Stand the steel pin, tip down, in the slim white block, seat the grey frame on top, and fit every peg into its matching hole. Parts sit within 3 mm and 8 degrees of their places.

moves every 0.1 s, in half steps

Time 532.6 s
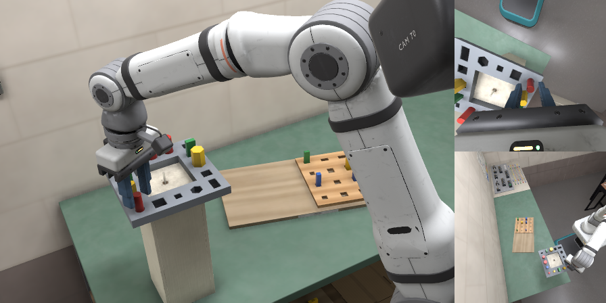C534 R443655437497600502444500417034e523568393

R500474500
R509460508500502500500
R525456520500504500500
R551466539500508500500
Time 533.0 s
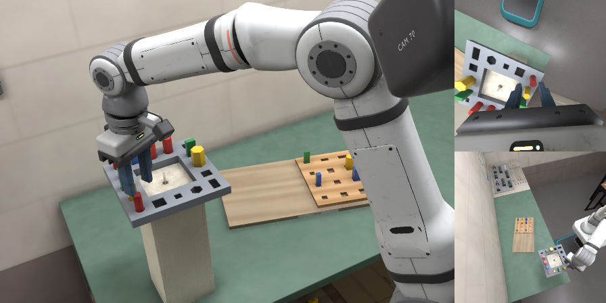C534 R445648439497600502443500418034e526567393

R577482560500512500500
R594496574500514500500
R601500579500514500500
R602502580498514499500
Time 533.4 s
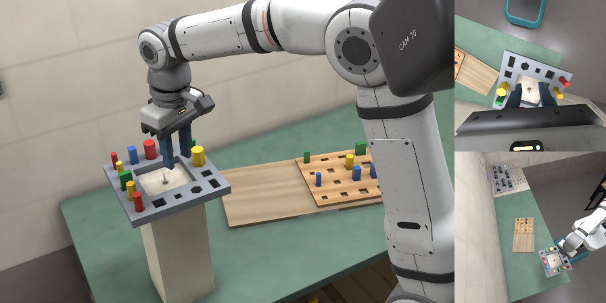C534 R464646454497600502436499424034e535564394

R604504582500516497500
R602512583500516497500
R599522581501516498500
R599536578501516498500
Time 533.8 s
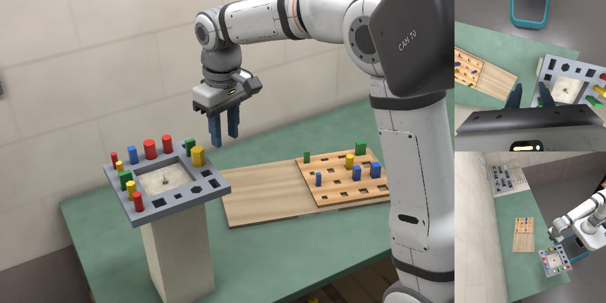C534 R486648472497600501427499432034e540564399

R596550575501516498500
R593558576500516497500
R590562573500516497500
R590562573501516498500
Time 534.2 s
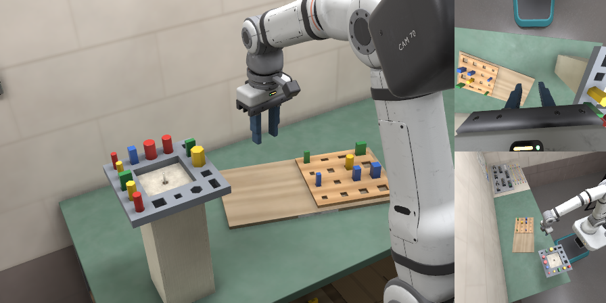C534 R506660488498600501419499441034e543567408

R591564572500516500500
R591564572500516500500
R590564573501516498500
R590562573501516498500
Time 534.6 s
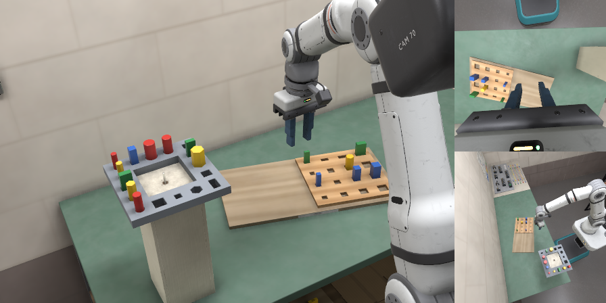C534 R525674504498600501413499451034e546573422

R591562572501516498500
R591564572500516497500
R590564573500516497500
R590564573501516498500
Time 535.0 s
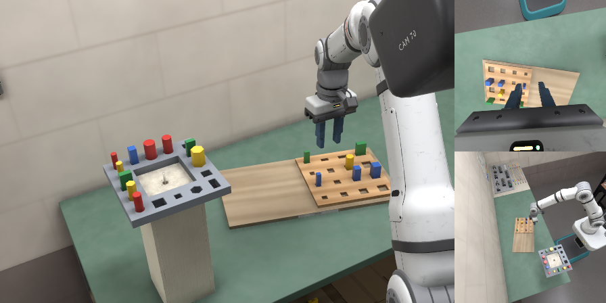C534 R544687519499600500407499462034e553583438

R590564573500516500500
R591564572500516500500
R590564573501516498500
R588564572501514498500
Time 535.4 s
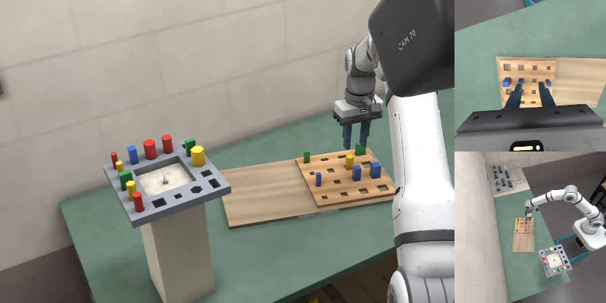C534 R564701535499600500404499474034e562598453

R587566571501514498500
R575570561501514498500
R554576544501510498500
R531570525501506498500
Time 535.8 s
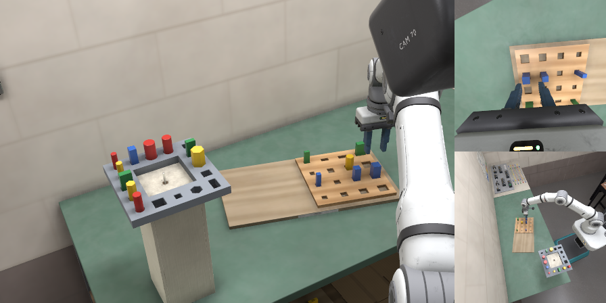C534 R580716548499600500401499483034e570618464

R511556512
R500534503
R498514499
R500502500
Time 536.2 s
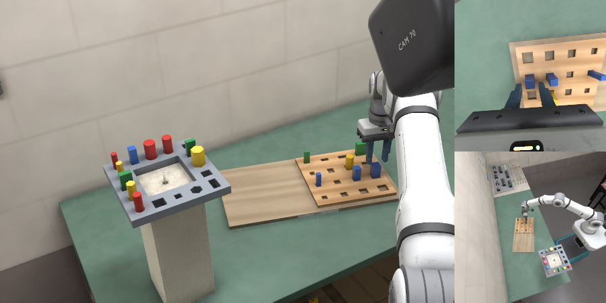C534 R581724549500600500401500484034e571624467

hold
hold
R499514502
R500528503500502500500
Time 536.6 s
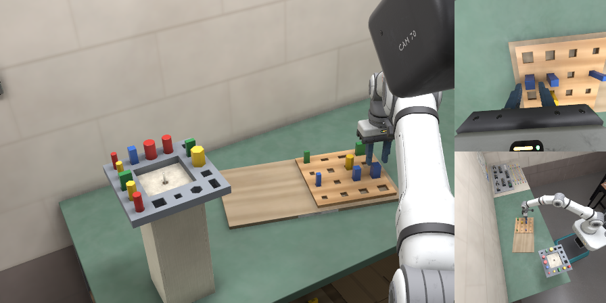C534 R581726550500600500401500484034e571624467

R500534503
R502528501
R500516500
hold
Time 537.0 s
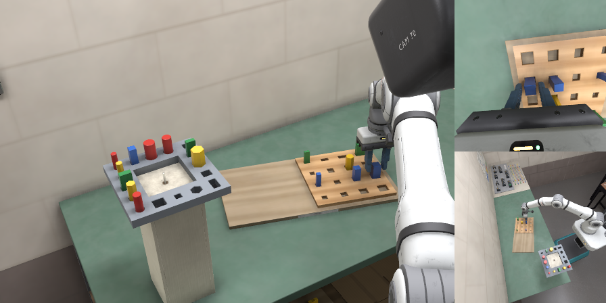C534 R581731550500600500401500485034e571628468

hold
hold
R500500500500500500479
hold
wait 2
